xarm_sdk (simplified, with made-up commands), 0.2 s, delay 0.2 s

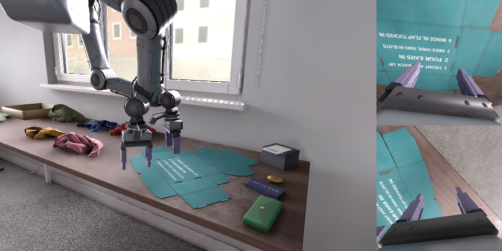R 271 -134 62, -3 -1 -100, -97 -24 3, 77. L 420 21 70, 6 2 -100, -20 98 1, 90. Base. Camera 306 -902 387, 19 96 -23, 98 -18 4
right.set_servo_cartesian([270.6, -134.4, 62.3, 178.1, -0.1, -76.1])
right.set_gripper_position(694)
left.set_servo_cartesian([419.8, 21.4, 70.1, 179.7, 3.9, -168.4])
left.set_gripper_position(814)
base.move(0.0, 0.0, 0.0)

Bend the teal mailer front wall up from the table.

right.set_servo_cartesian([273.4, -134.3, 19.6, 178.1, -0.1, -76.1])
right.set_gripper_position(137)
left.set_servo_cartesian([427.0, 32.8, 10.5, 179.6, 5.1, -165.2])
base.move(-0.2, -0.2, 0.0)
